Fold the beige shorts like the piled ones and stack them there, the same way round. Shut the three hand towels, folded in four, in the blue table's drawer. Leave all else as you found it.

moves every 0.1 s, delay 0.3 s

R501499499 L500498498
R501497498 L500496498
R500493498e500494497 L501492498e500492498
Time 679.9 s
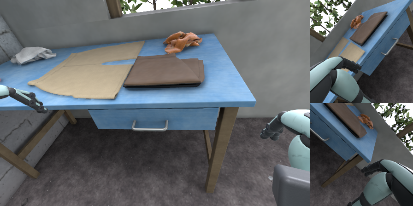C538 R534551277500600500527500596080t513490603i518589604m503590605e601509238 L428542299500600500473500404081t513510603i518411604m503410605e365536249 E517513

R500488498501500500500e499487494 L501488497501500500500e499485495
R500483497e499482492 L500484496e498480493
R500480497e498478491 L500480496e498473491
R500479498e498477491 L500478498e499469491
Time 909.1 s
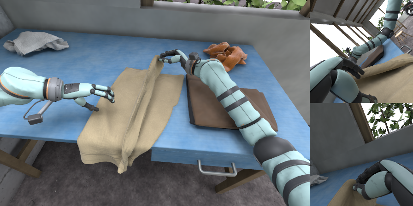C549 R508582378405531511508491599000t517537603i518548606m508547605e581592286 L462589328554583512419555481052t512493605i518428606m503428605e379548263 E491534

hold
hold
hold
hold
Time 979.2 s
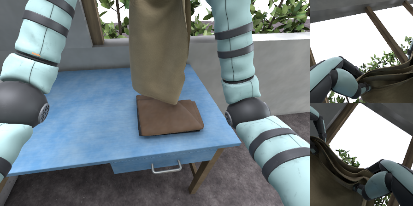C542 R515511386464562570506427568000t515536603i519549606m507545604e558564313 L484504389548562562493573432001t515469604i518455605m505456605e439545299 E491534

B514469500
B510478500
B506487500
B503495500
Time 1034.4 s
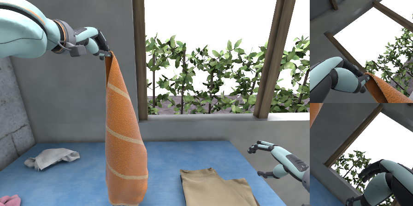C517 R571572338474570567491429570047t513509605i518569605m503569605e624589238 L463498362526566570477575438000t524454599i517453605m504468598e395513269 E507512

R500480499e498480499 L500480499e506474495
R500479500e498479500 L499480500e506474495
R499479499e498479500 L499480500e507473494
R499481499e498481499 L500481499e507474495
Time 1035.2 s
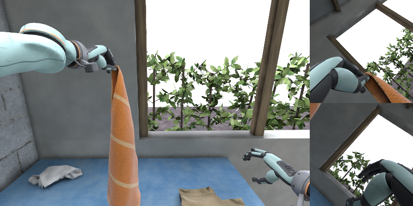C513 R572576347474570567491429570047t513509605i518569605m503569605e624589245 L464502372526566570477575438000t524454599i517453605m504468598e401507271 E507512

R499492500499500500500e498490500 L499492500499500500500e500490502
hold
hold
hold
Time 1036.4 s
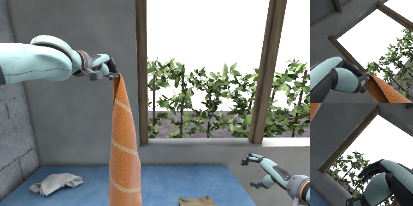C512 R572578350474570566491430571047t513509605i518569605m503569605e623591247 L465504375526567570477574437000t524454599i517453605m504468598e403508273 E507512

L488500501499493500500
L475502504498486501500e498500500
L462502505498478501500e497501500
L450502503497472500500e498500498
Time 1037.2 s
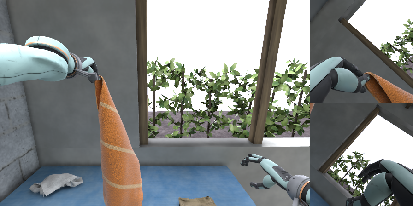C512 R572579350474570566491430571047t513509605i518569605m503569605e623591247 L441507378494571570507570429000t525454599i517454605m504468598e401508272 E507512

L452489479496469499500e506497502
L462489479497474499500e506498502
L474491483498481500500e506498502
L486494489499489500500e505498502
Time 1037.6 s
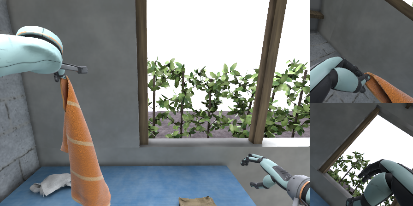C512 R572579350474570566491430571047t513509605i518569605m503569605e623591247 L418505372467575557539566436000t525454599i517455605m504468598e401508271 E507512

hold
L499498497t494475482
hold
Li499527484
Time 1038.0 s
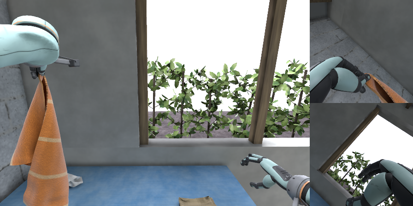C512 R572579350474570566491430571047t513509605i518569605m503569605e623591247 L408502366456577547553564445000t526454599i517455605m504468598e403507271 E507512

hold
hold
hold
Li499528484
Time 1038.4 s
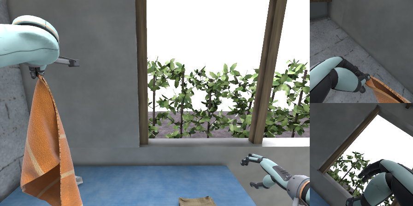C512 R572579350474570566491430571047t513509605i518569605m503569605e623591247 L408502366455577546553564445000t526454599i517454605m504468598e403507271 E507512

hold
hold
Lt494475481
Li499528483m500501500
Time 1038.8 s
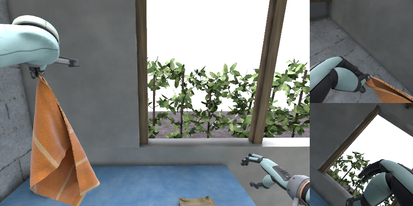C512 R572579350474570566491430571047t513509605i518569605m503569605e623591247 L408502366455577546553564445000t526454599i516455605m504468598e403507271 E507512

Lt494474481
hold
hold
hold
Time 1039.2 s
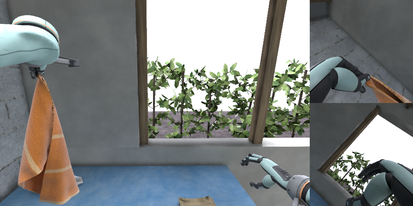C512 R572579350474570566491430571047t513509605i518569605m503569605e623591247 L408502366455577546553564445000t526454599i516455605m504468599e403507271 E507512

hold
Li499529483
hold
hold
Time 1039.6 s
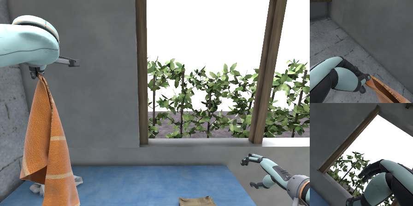C512 R572579350474570566491430571047t513509605i518569605m503569605e623591247 L408502366455577546553564445000t526454600i516454605m504469598e403507271 E507512

hold
Lt494474480 E510512
E530537
E554565
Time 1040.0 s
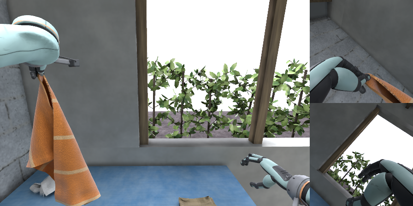C512 R572579350474570566491430571047t513509605i518569605m503569605e623591247 L408502366455577546553564445000t526454600i516455605m504469598e403507271 E507512

E567581
E562575
E541550
hold
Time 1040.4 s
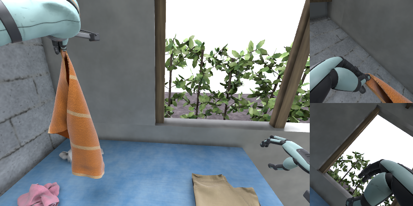C525 R594573335486570570504430571047t513509605i518569605m503569605e625585224 L436497381465577554542564436000t526454600i516455605m504469598e413502289 E518524

hold
hold
hold
hold
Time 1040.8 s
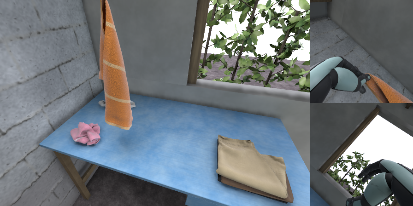C535 R608570321496570571514430570047t513509605i518569605m503569605e623582207 L458493389473577558533564431000t526454600i516455605m504469598e422498302 E526534

hold
hold
hold
hold
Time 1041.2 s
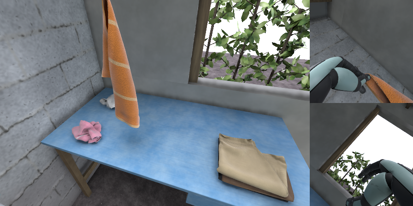C535 R609570321497570571514430570047t513509605i518569605m503569605e623582207 L459493389473577558532564431000t526454600i516455605m504469598e422498302 E526534

hold
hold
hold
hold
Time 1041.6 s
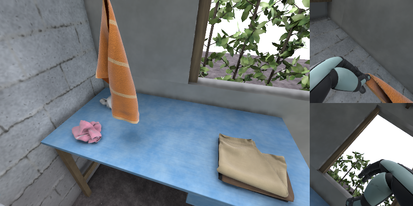C535 R609570321497570571514430570047t513509605i518569605m503569605e623582207 L459493389473577558532564431000t526454600i516455605m504469598e422498302 E526534

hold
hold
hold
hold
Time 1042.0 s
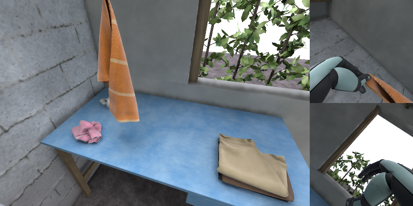C535 R609570321497570571514430570047t513509605i518569605m503569605e623582207 L459493389473577558532564431000t526454600i516455605m504469598e422498302 E526534

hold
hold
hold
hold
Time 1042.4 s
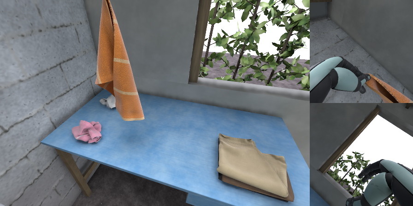C535 R609570321497570571514430570047t513509605i518569605m503569605e623582207 L459493389473577558532564431000t526454600i516455605m504469598e422498302 E526534

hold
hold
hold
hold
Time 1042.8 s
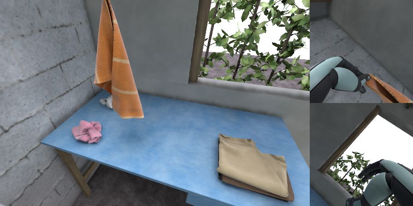C535 R609570321497570571514430570047t513509605i518569605m503569605e623582207 L459493389473577558532564431000t526454600i516455605m504469598e422498302 E526534

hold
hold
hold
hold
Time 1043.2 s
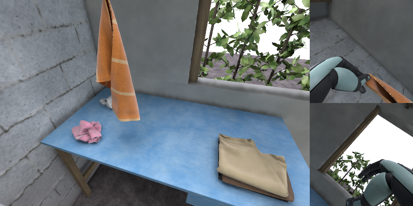C535 R609570321497570571514430570047t513509605i518569605m503569605e623582207 L459493389473577558532564431000t526454600i516455605m504469598e422498302 E526534

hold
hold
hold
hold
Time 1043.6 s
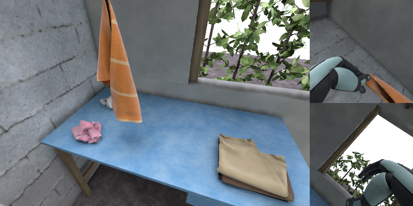C535 R609570321497570571514430570047t513509605i518569605m503569605e623582207 L459493389473577558532564431000t526454600i516455605m504469598e422498302 E526534

L497497499
L489495499500501501500e495499496
L477492499500502501500e487498491
L464491500500503501500e479499486
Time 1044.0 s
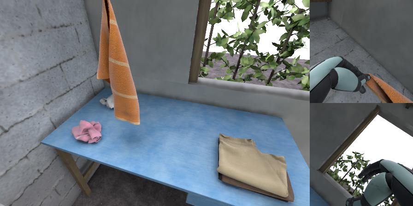C535 R609570321497570571514430570047t513509605i518569605m503569605e623582207 L459493389473577558532564431000t526454600i516455605m504469598e422498302 E526534

L454493501500505501500e473501482
L447498501499507501500e467505481
L445505503499509501500e464510481
L448515506499511500500e464516484
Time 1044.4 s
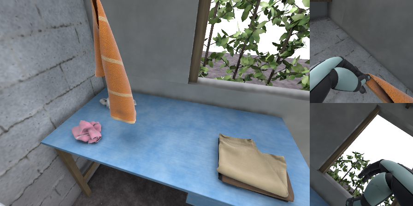C535 R608569321496570571514430570047t513509605i518569605m503569605e623581207 L444490390474576560528565429000t526454600i516455605m504469598e413497296 E526534

L457524508498513499500e466521488
L469530510498515499500e470524493
L483533511500516499500e475525498
L495532511501515498500e481524501
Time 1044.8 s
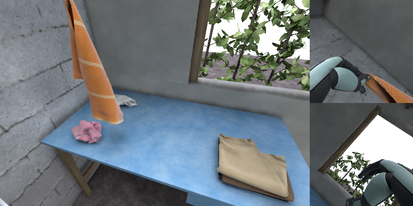C535 R609569321497570571514430570047t513509605i518569605m503569605e623582207 L423497394485577561515563424000t526454599i516454605m504469598e397505289 E526534

L503526509501514498500e487520504
L506518505501511499500
L505510502501506500500t494475481
L503503499500503500500
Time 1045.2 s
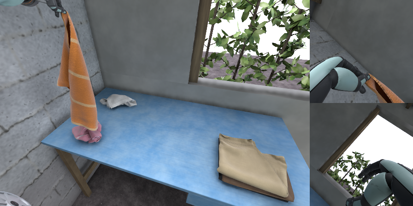C535 R609570321497570571514430570047t513509605i518569605m503569605e624582207 L420512399501577564498564423000t526453599i516454606m504469598e388515290 E526534

L501499498500501500500
hold
hold
hold
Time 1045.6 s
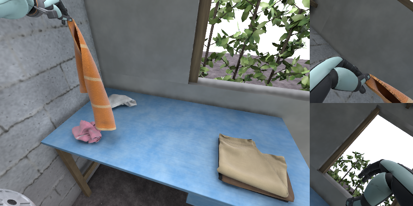C535 R609570321497570571514430570047t513509605i518569605m503569605e623582207 L421515400505577564493564424000t526453599i516454606m504469598e387517290 E526534

hold
hold
hold
hold
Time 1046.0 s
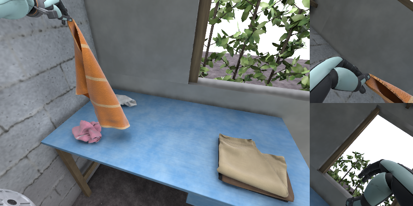C535 R609570321497570571514430570047t513509605i518569605m503569605e623582207 L421515400505577564494564424000t526453599i516454606m504469598e387517290 E526534

hold
hold
hold
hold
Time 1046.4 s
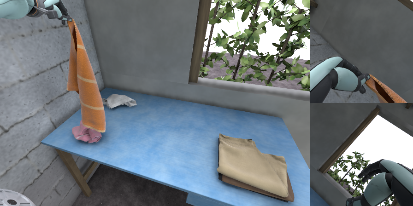C535 R609570321497570571514430570047t513509605i518569605m503569605e623582207 L421515400505577564494564424000t526453599i516454606m504469598e387517290 E526534

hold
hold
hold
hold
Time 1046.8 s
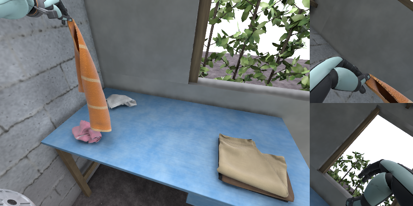C535 R609570321497570571514430570047t513509605i518569605m503569605e623582207 L421515400505577564494564424000t526453599i516454606m504469598e387517290 E526534

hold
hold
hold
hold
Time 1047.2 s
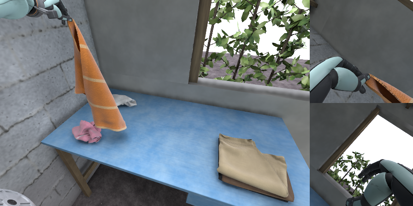C535 R609570321497570571514430570047t513509605i518569605m503569605e623582207 L421515400505577564494564424000t526453599i516454606m504469598e387517290 E526534

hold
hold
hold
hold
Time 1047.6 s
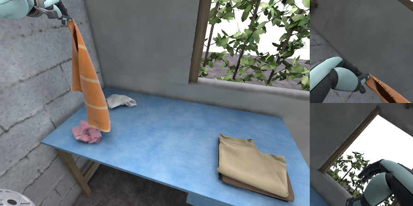C535 R609570321497570571514430570047t513509605i518569605m503569605e623582207 L421515400505577564494564424000t526453599i516454606m504469598e387517290 E526534

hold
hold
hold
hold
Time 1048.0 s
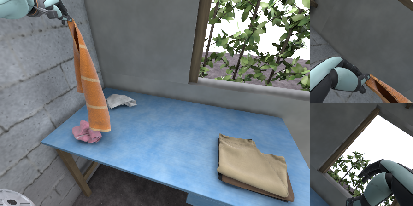C535 R609570321497570571514430570047t513509605i518569605m503569605e623582207 L421515400505577564494564424000t526453599i516454606m504469598e387517290 E526534

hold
L500499498
L502505501500501500500
L504512505
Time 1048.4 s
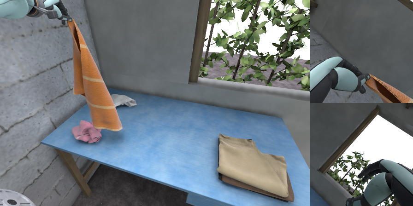C535 R609570321497570571514430570047t513509605i518569605m503569605e623582207 L421515400505577564494564424000t526453599i516454606m504469598e387517290 E526534

L506520509499502500500
L508525511498503500500
L510526511498503500500e497537523
L512524509499503500500e500527517
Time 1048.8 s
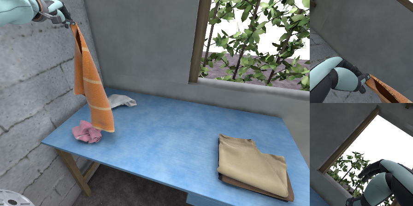C535 R609570321497570571514430570047t513509605i518569605m503569605e623582207 L423521403507577563492563423000t526453599i516454606m504469598e386522294 E526534

L514521505499503501500
L515517501498503500500
L515513499498503500500
L514510498499503500500
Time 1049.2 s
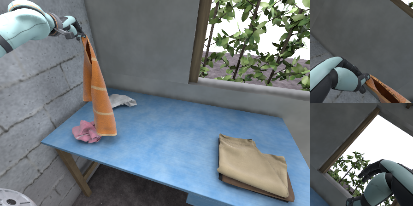C535 R609570321497571571514430570047t513509605i518569605m503569605e623582206 L428532407509579561488561422000t526453599i516454606m504469598e386536302 E526534

L514506496499503500500
L515503493499503500500
L518502490
L521501487500502500500
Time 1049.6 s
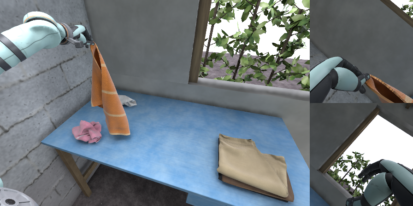C535 R609570321497570571514430570047t513509605i518569605m503569605e623582207 L435538407511581558485559421000t526452599i516454606m504469598e387540305 E526534

L524500485500503500500
L525500484500503500500
L525500484500503500500
L524499484
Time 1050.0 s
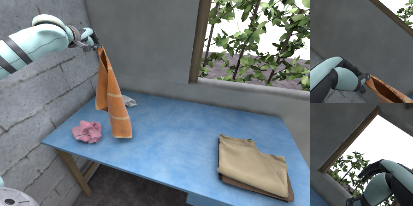C535 R609570321497570571514430570047t513509605i518569605m503569605e623582207 L444539402513581557482559421000t526452599i516454606m504469598e387540306 E526534

L523498485500502500500
L522496485
L520495484501501499500
L520493484
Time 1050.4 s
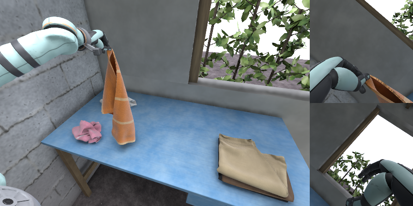C535 R609570321497570571514430570047t513509605i518569605m503569605e623582207 L455540396515581557480559422000t526452599i516454605m504469598e388542308 E526534

L519491483
L519489483501500500500
L519488483
L517487483501500500500
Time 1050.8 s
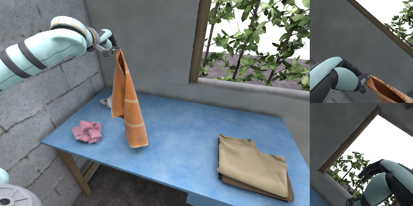C535 R609570321497570571514430570047t513509605i518569605m503569605e623582207 L463537389516580558480560423000t526452599i516454605m504469598e391543311 E526534

L513490486
L508492490501501499500
L503495495
hold
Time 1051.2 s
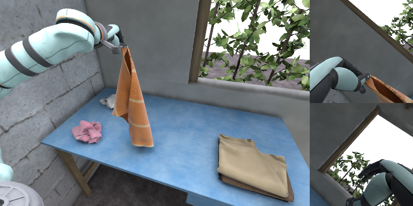C535 R609570321497570571514430570047t513509605i518569605m503569605e623582207 L471533383515579559480561423000t526452599i516454605m504469598e395543316 E526534

hold
hold
hold
hold
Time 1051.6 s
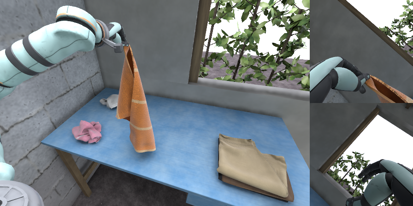C535 R609570321497570571514430570047t513509605i518569605m503569605e623582207 L472532382516579559480562424000t526452599i516454605m504469598e395543316 E526534

hold
L500498498
L501498498 B500501500
L503499498 B500502501
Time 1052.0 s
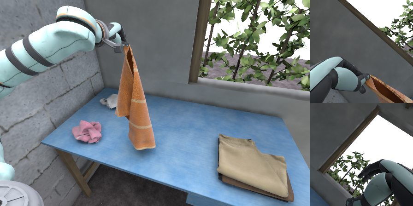C535 R609570321497570571514430570047t513509605i518569605m503569605e623582207 L472532382516579559480562424000t526452599i516454605m504469598e395543316 E526534

L503499499 B499503501
L504498499 B499504501
L505498497 B499505501
L507498497 B499506502
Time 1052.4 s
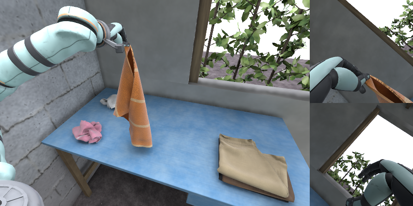C535 R609570321497570571514430570047t513509605i518569605m503569605e623582207 L473532382516579559480562424000t526452599i516454605m504469598e396543317 E526534

L508498498 B498507502
L509499498500501500500 B498507502
L510499497 B498508503
L512498496 B498510503
